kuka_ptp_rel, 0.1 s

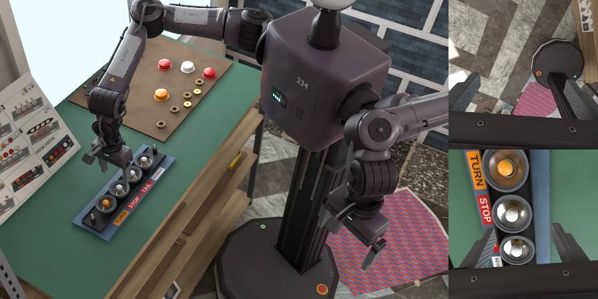R joints 95 46 -114 86 -69 4 106, 524 -283 93, 0 0 -100, 41 -91 0, 72. L joints 14 139 2 120 -77 50 120, 340 383 409, 0 0 -100, 0 -100 0, 110. Torso joints 825. Base. Camera 889 632 1247, -44 -51 -74, -79 61 5

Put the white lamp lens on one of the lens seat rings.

R: PTP_REL {A1 1.36, A2 5.31, A3 -1.27, A4 5.00, A5 0.01, A6 -1.51, A7 -0.67}
R: GRIP(64.4)
L: PTP_REL {A1 -0.08, A2 0.10, A3 0.05, A4 -0.14, A5 -0.03, A6 0.11, A7 -0.10}
